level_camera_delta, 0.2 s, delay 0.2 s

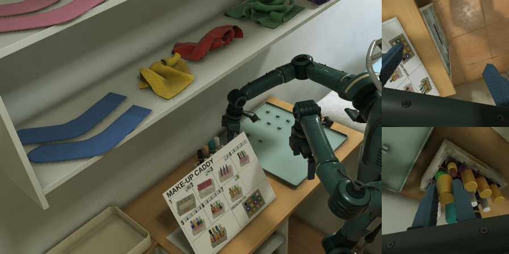R 20 1235 1501, -20 98 0, 1 1 -100, 21. L 244 1032 1100, 0 100 0, 19 0 -98, 110. Base. Camera 1362, -7 61 79, 99 12 0

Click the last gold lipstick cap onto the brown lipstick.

R493509487499499500479 L500500500 B500500500
